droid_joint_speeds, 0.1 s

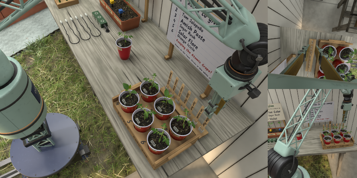R joints 39 51 72 0 57 51, 764 -603 985, 0 0 -100, -100 -1 0, 26. Torso joints 145. Base. Camera 291 -800 1672, 29 52 -80, 87 -48 1

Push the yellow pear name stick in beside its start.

[0.00, 0.03, 0.04, 0.00, -0.08, 0.00, 0.85, 0.000, 0.000, 0.000, 0.00]
